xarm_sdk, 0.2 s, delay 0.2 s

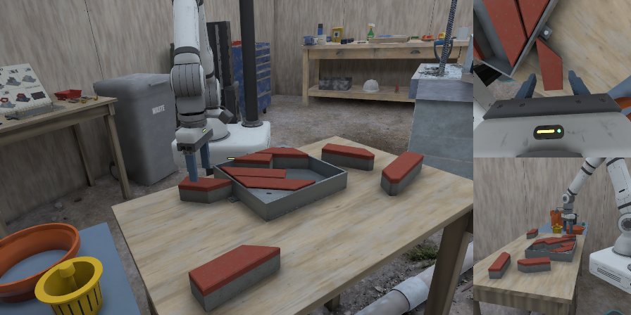R 464 85 84, -1 0 -100, 99 -13 -1, 66. Base. Camera 1146 319 416, -90 -18 -39, -17 98 -7
arm.set_servo_cartesian([463.8, 85.4, 83.7, -179.6, -0.1, 82.3])
arm.set_gripper_position(509)
base.move(0.0, 0.0, 0.0)

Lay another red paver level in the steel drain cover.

arm.set_servo_cartesian([464.4, 83.3, 80.9, -179.3, 0.1, 82.2])
